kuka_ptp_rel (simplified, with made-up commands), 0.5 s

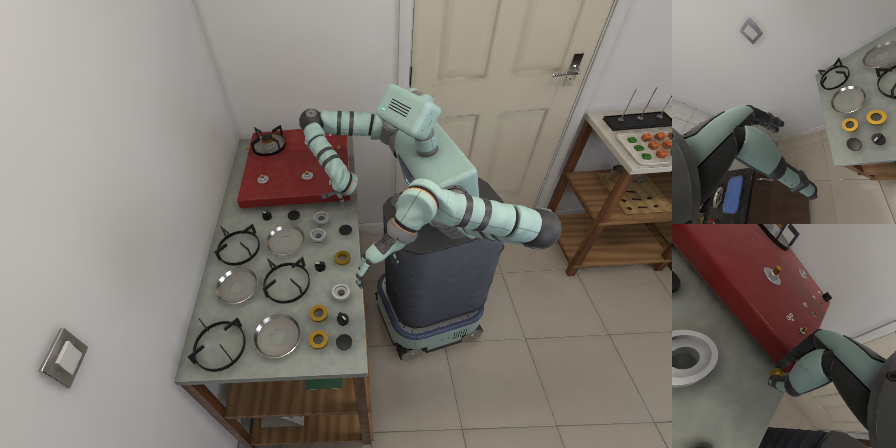R joints 107 47 -91 130 -127 135 -26, 347 -155 60, 0 0 -100, -15 -99 0, 2, tips 13 28 104, 13 49 105, 5 37 55. L joints 62 134 -19 106 144 -93 59, 400 428 384, 0 0 -100, -97 -25 0, 81, tips 13 10 103, 18 -89 104, 3 -90 105. Torso joints 156. Base. Camera 565 926 1118, -11 -67 -73, -96 26 -9

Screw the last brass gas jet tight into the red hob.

R: PTP_REL {A1 12.52, A2 18.17, A3 -7.84, A4 -1.46, A5 -0.32, A6 -0.59, A7 -22.60}
R: GRIP(0.0)
R: SET_middle({middle_x 0.0, middle_y 0.6, middle_z -1.0})
L: PTP_REL {A1 0.09, A2 0.39, A3 0.54, A4 -0.64, A5 0.79, A6 -0.64, A7 -0.17}
SET_torso({t1 -3.6})
